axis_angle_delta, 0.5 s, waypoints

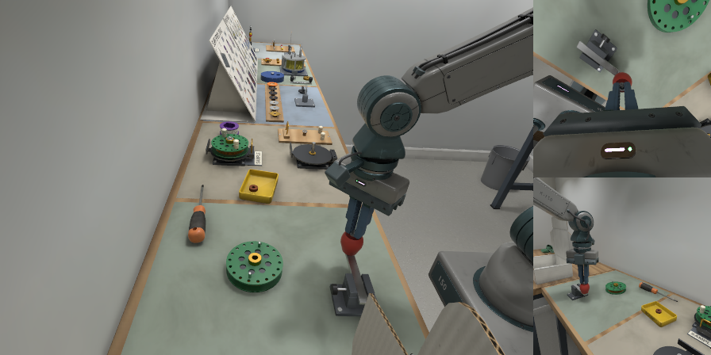R 433 0 961, -1 0 -100, 70 -72 0, 8. Camera 615 439 1348, -4 -83 -55, -100 1 6

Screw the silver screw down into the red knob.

position: 0.0 -0.1 0.0; rotation: 0.04 0.02 1.00 4.6; gripper: 2.3
